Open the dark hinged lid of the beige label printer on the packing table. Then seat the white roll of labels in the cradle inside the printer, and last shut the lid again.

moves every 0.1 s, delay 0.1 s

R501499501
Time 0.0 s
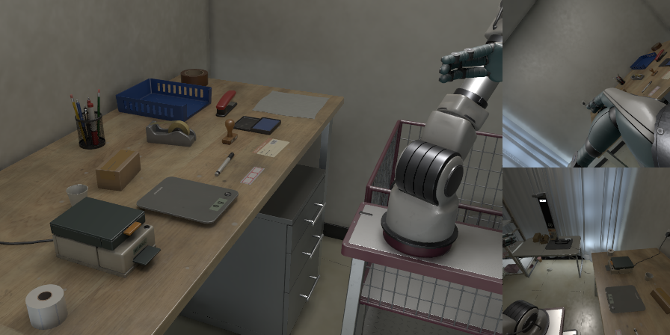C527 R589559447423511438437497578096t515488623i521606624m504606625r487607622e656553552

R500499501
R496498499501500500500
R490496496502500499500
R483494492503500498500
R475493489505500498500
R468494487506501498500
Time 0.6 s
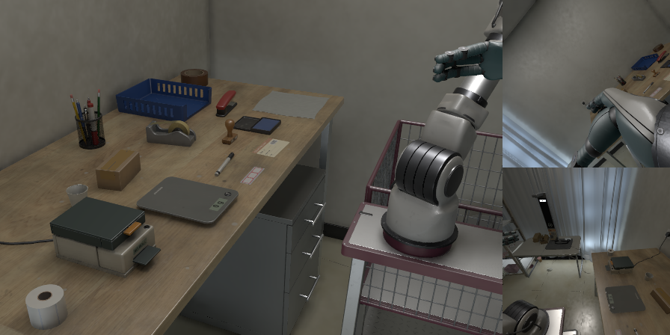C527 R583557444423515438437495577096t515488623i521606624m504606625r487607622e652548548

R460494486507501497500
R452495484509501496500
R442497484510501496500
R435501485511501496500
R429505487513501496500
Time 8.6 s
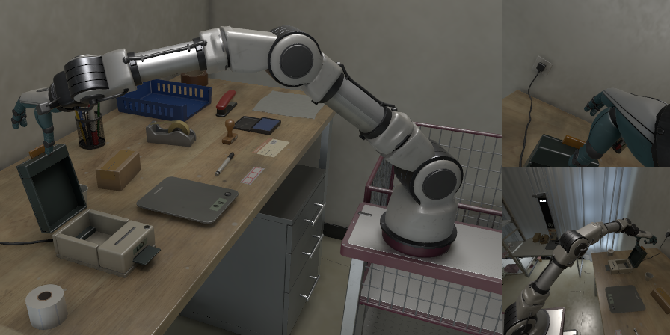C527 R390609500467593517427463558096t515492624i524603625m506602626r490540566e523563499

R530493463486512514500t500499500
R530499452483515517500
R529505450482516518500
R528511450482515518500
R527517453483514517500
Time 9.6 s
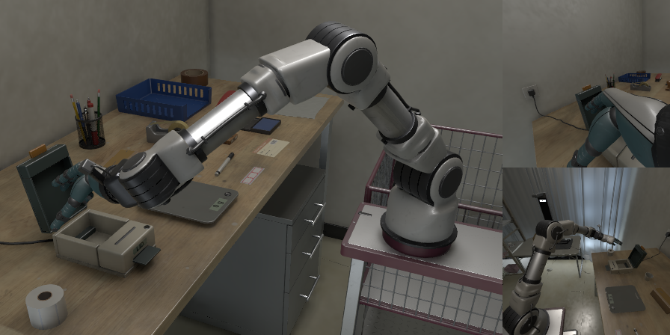C527 R416627451422563498484483597096t515491624i524602626m506603625r490540566e538561467

R519540463489509511500
R516539468490508510500
R508539479492507508500
R499538489494505506500
R495528497496503504500
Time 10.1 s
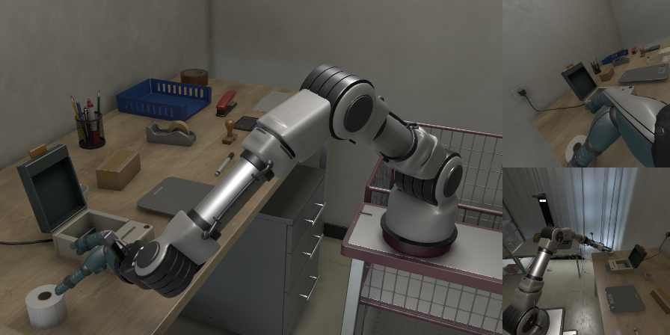C527 R421650437413549501499498600096t515491624i524602626m506603625r490540566e535576453

R496517499
R499508501499500501500
R500503501
hold
hold
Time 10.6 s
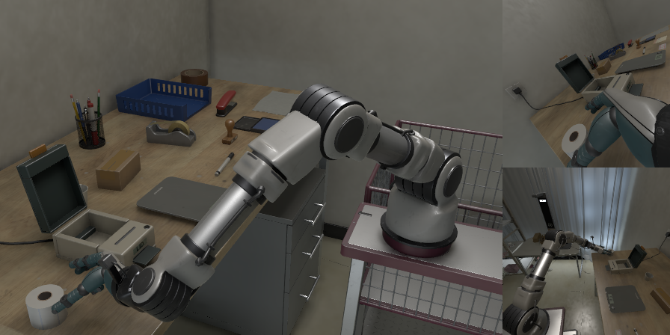C527 R420655436412547500500500600096t515491624i524602626m506603625r490540566e533580451

hold
hold
hold
R501498502
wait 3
R497505501t500506501i500497500m500495500
R492513501i500497500
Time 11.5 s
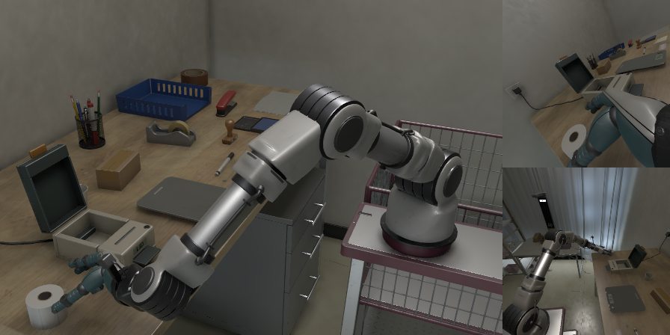C527 R419655437412547500500500600096t515491624i524602626m506603625r490540566e532581451

R489518502t500505500i500499499m500495500
R489519502t500503500m500495500
R490514502t499503500i500504498m500495500
R490509501t499504500i500507498m500495500
R491506501i500509498m500495500
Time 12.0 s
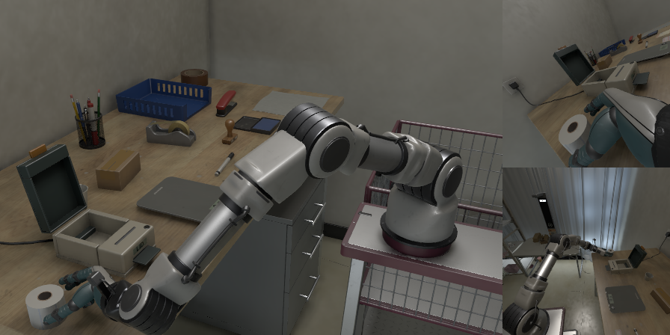C527 R413665437412547501501500600081t515499625i523595627m506594625r490540566e526591450

R492504501t500503500m500495500
R495501501t500503500m500495500
R499498500t500503500m500495500
Rt500503500m500495500
Rt500503500m500495500
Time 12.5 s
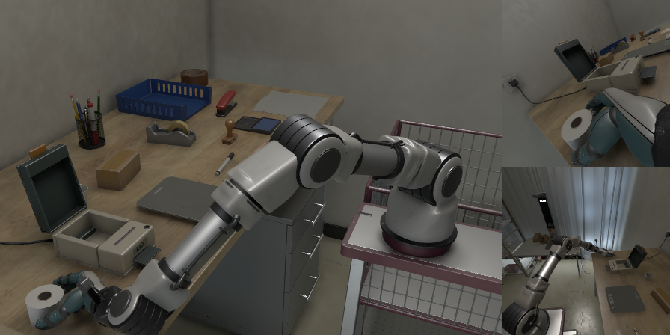C527 R409667438412547500501500600076t515504625i523604625m506586625r490540566e525593450

Rt500503500m500495500
Rt500503500m500495500
Rt500499500i500498501m500499500
Rt501508500i500494502m500496499r500500498
Rt501518499i500489502m500492498r500500497
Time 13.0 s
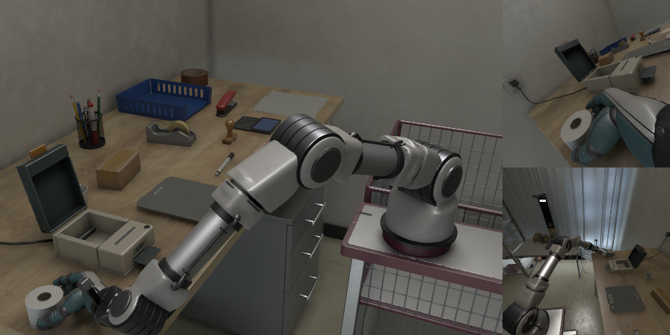C527 R409667437412547500500500600073t515505625i523603625m506582626r490540566e525593450

Rt501524498i500488503m500489498r500500497
Rt501521498r500500497
Rt500520498i500494500m500484497r500500497
R501496501m500483496r500500497
R501487501501500499500i500497499r500500497
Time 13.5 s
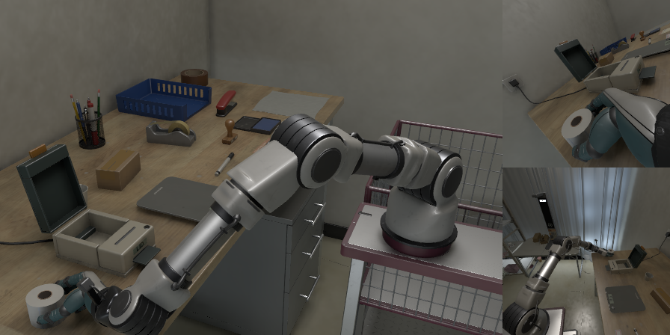C527 R409667437412547500500500600060t516511625i523588628m506584626r490540561e525593450

R501474501502498497500t500520497m500481496r500501497
R501463504504496494500
R502457509507494490500
R503462519511490485500t500521497r500501498
R504470527513487481500
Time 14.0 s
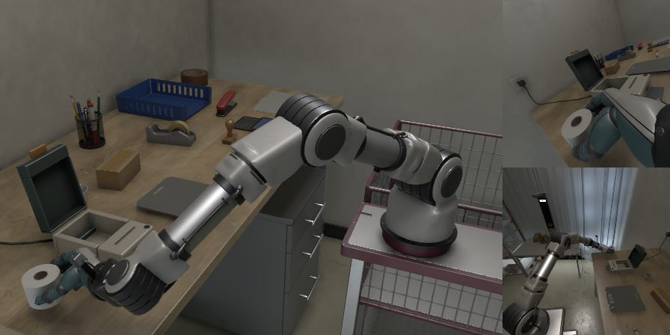C527 R410652440418558499492491599060t516511625i523587627m506584626r490541558e528579458

R504475531514487479500
R504477531515486479500
R503479532516486478500
R504482530515486478500
R504484530515486478500
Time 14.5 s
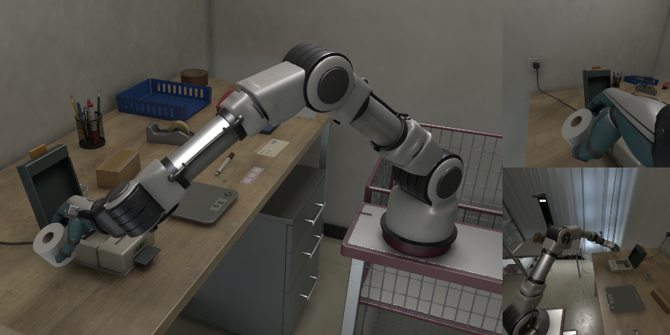C527 R412642457448586502460474588060t516511625i523587627m506584626r490542556e529565475

R504487529516486479500t499521497i500498500r500501499
R503490528516486479500
R503493528515486478500
R503495528515486478500
R503496528516486478500
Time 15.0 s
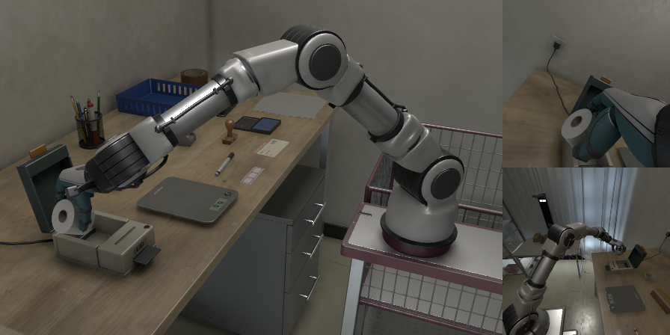C527 R415638473484597519429475565060t516511625i523587627m506584626r490543555e527562486

R504497526516485478500
R504499525514486479500
R501506521511490484500
R499513515508493489500
R498515509505496494500t498520497
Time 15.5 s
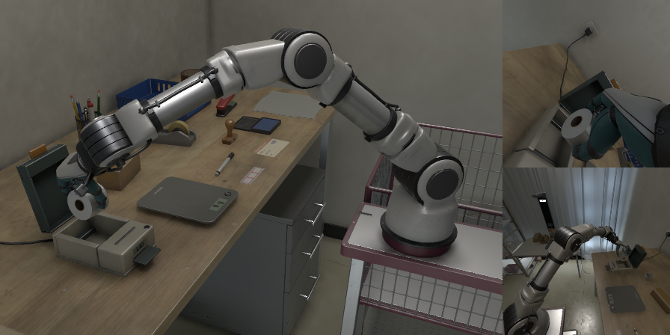C527 R416639487511590543409491541060t516511625i523587627m506584626r490543555e521567492

R499513504
R500508501
R500503501
R501500501
hold
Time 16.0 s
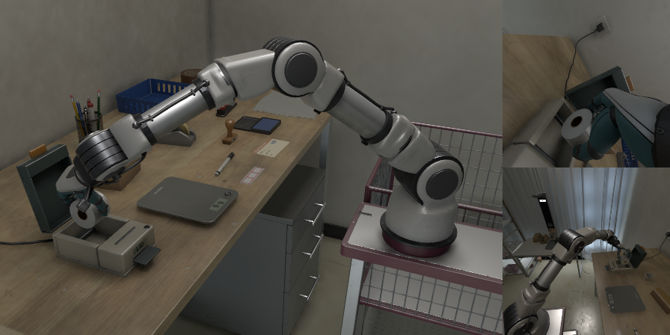C527 R415645488513588546408493539060t515511624i523587627m506584626r490543555e520569491

hold
hold
R502507501
R502517502
R501521502
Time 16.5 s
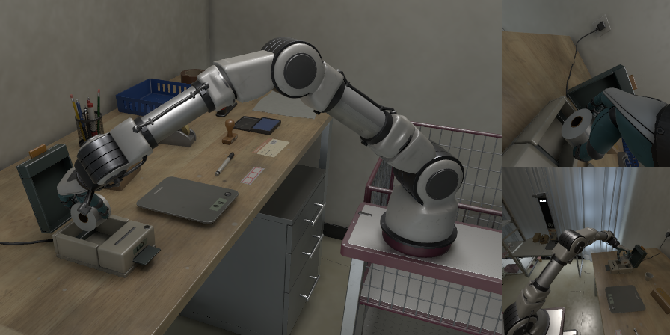C527 R416650489513588546408493539060t515511624i523587627m506584626r490543555e519570491

R502521501
R502519500
R501514500
R501510501
R502507501
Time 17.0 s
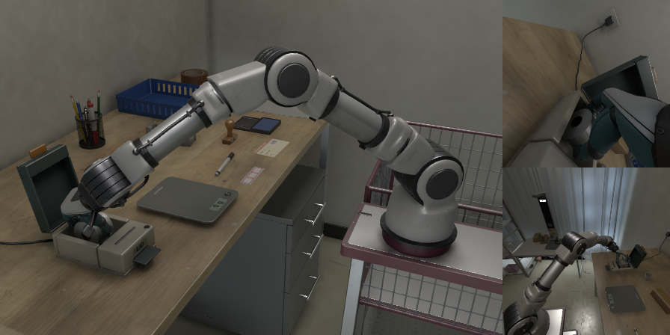C527 R416660489513588546408493539060t515511624i523587627m506584626r490543555e516574490

hold
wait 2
Rt500510499i500499500m500490498
Rt500499500i500499500m500499500
Ri500501500m500501500
R501495500t500499500
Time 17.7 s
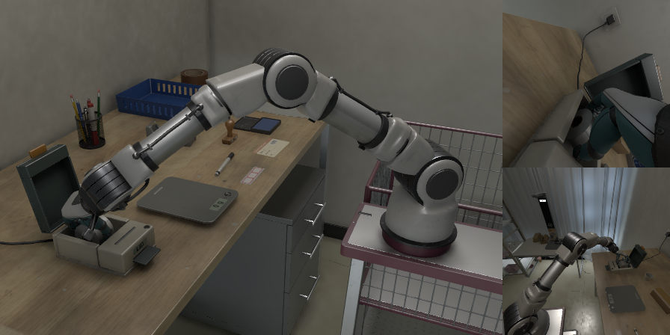C527 R416661489513588546408493539061t515510625i523587627m506586626r490543555e516574490

R502485500
R502474501
R500465502498499502500t500496500i500501500m500502500r500499502
R498460502497499504500i500502499r500499505
R497453504494498508500i500501499r500499505
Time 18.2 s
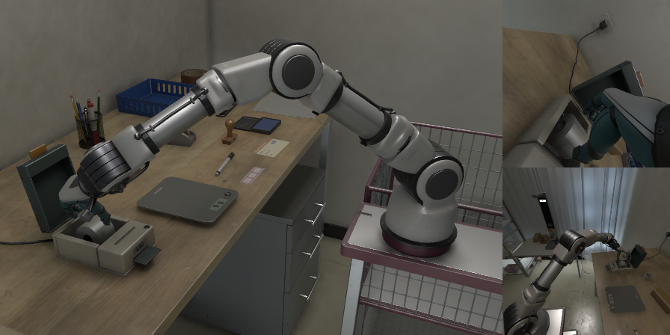C527 R415647489510589544408491539066t514507624i523589627m506587626r490542558e520568493

R494446506490497512500i500498499r500499505
R493441508488497515500i500498499r500499505
R492442508487496516500r500499505
R484448511487496516500
R475458515488497515500e505494513
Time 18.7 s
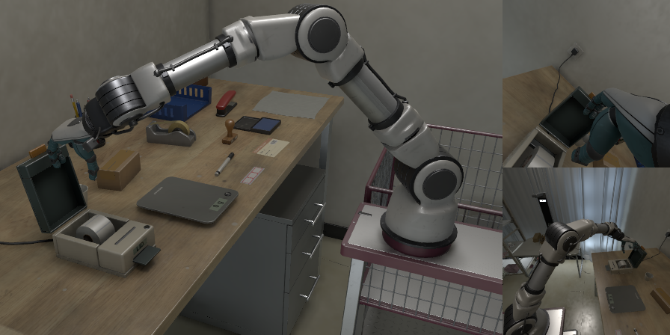C527 R408618493482596523410475536067t514506624i523587626m506588626r490541565e532554503

R467482517491498511500e489509509
R463501519494498507500
R474519514497499504500
R489525507
R500524501
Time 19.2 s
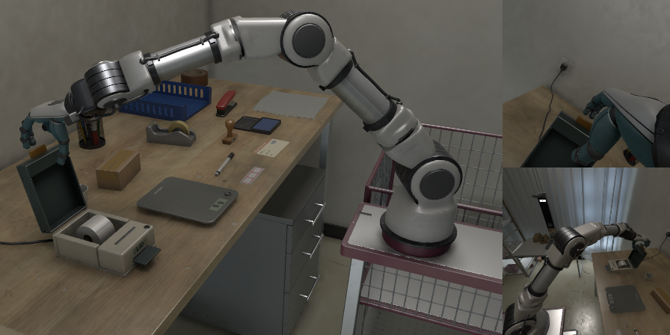C527 R393620499471595513413468537067t514506624i523587626m506588626r490541566e525560506

R504520500500500501500
R504512500
hold
hold
hold
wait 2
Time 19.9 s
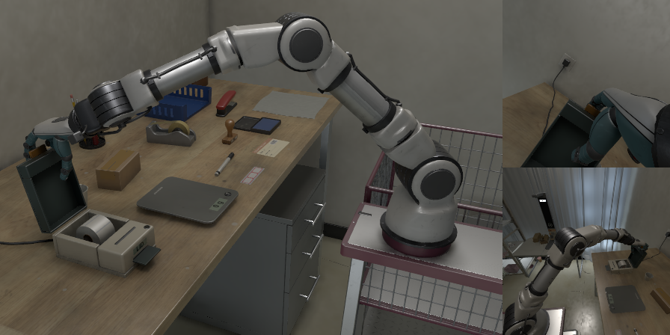C527 R393626499470595513413467537067t514506624i523587626m506588626r490541566e525561505

R502498499
hold
hold
hold
R511495497t501497500i500504500m500503500
R520492493
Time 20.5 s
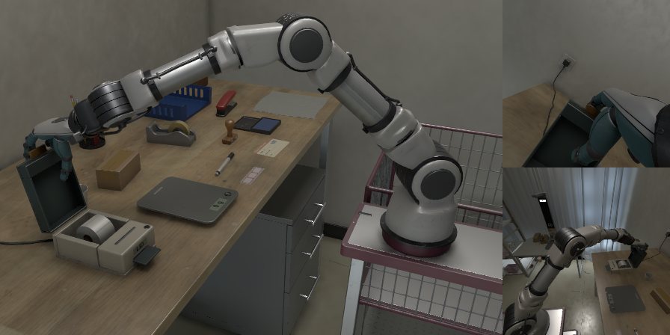C527 R395626498470595513413467537069t515505625i524589625m506588626r490541566e526559504

R528490490500500501500t500498500i500503500
R533492488500500501500
R539493484501500502500
R544497483501500502500
R545503482501500502500i500499500
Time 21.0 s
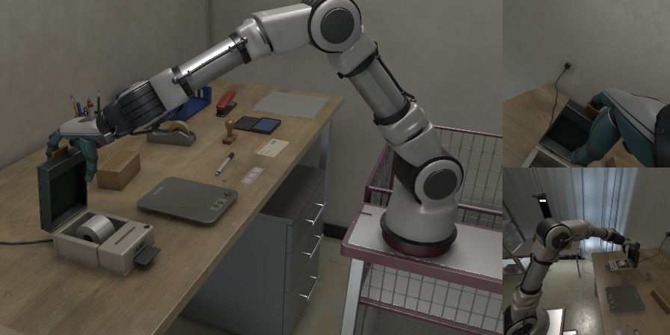C527 R413623490467593514414464537074t515503625i524592625m506592626r490541566e541548500

R545509482m500499499
R543516483501500501500i500499500
R539522485501500502500i500499500
R537528486501500502500
R532531488
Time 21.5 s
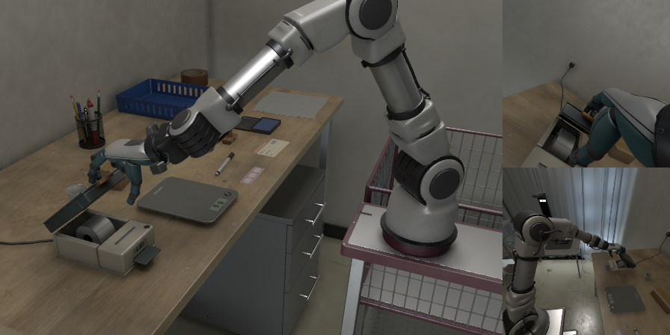C527 R435634481463592515415460536073t515503624i524591625m506591625r490541566e552542494

R525530490501500501500
R520528492
R514522495500500501500
R509517498
R506512499
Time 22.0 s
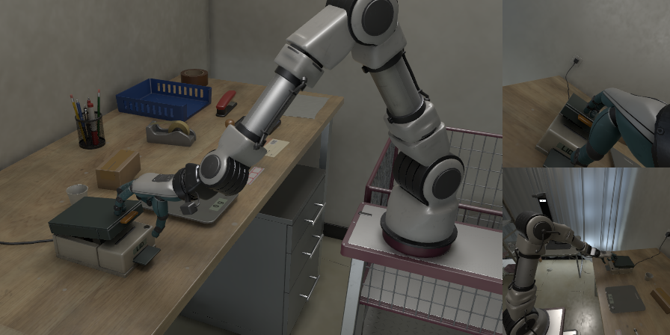C527 R444648478462591516416458535073t515503624i524591625m506591625r490541566e549544490

R504509499
R504507499
R504508499
R504509499500500500500m500499501
R504510500500500500500
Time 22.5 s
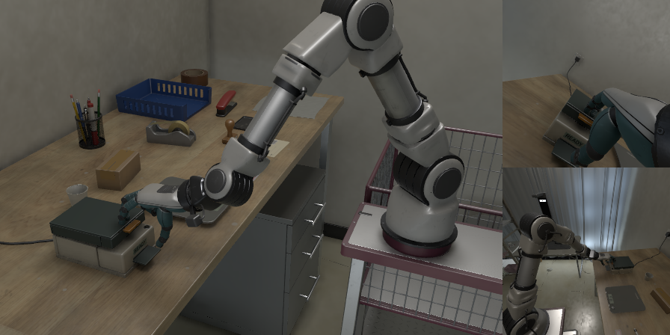C527 R446653477461590516417457535075t515503624i524593625m506594624r490541566e547546488

R502508500i500497500m501496501
R501505501m501494501
hold
Ri500496501m501493502
R501503501t500493500i500503501m501500502
R501494501t500485498i500513499m501510502
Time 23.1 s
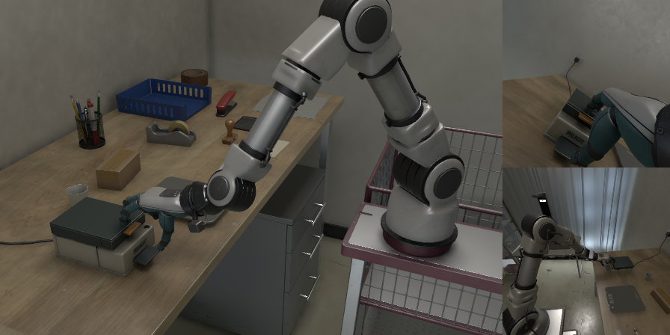C527 R446654477459590517417456535076t515503625i524593625m506595625r490541566e547546487

R502483500i500514498m500512502
R505471499m500510500
R510464497i500502500m499503499
R513462496
R514463495
